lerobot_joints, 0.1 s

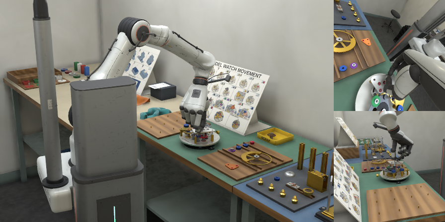R joints 71 31 90 -45 103 126, 164 -504 86, 9 -10 -99, -71 70 -13, 0, tips 25 51 155, 26 79 157, 9 64 89, -14 61 79, -31 59 72. Torso joints 519. Base. Camera -1591 372 872, 87 -36 -34, -38 -92 0
{"j1.pos": 71.0, "j2.pos": 31.0, "j3.pos": 90.3, "j4.pos": -45.4, "j5.pos": 103.2, "j6.pos": 125.7, "grip.pos": 0, "thumb_x.pos": 24.6, "thumb_y.pos": 51.5, "thumb_z.pos": 155.1, "index_x.pos": 26.1, "index_y.pos": 79.1, "index_z.pos": 156.8, "middle_x.pos": 9.1, "middle_y.pos": 64.0, "middle_z.pos": 89.0, "ring_x.pos": -14.5, "ring_y.pos": 61.4, "ring_z.pos": 79.5, "little_x.pos": -31.1, "little_y.pos": 59.1, "little_z.pos": 72.4, "t1.pos": 519.2, "forward.pos": 0.0, "left.pos": 0.0, "turn_left.pos": 0.0}

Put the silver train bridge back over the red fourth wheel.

{"j1.pos": 71.0, "j2.pos": 31.4, "j3.pos": 90.4, "j4.pos": -45.2, "j5.pos": 102.6, "j6.pos": 126.0, "grip.pos": 0, "thumb_x.pos": 25.7, "thumb_y.pos": 61.3, "thumb_z.pos": 150.3, "index_x.pos": 27.9, "index_y.pos": 70.3, "index_z.pos": 152.4, "middle_x.pos": 9.1, "middle_y.pos": 63.7, "middle_z.pos": 88.8, "ring_x.pos": -14.8, "ring_y.pos": 61.9, "ring_z.pos": 79.1, "little_x.pos": -30.4, "little_y.pos": 58.9, "little_z.pos": 72.9, "t1.pos": 519.2, "forward.pos": 0.1, "left.pos": 0.0, "turn_left.pos": 0.0}
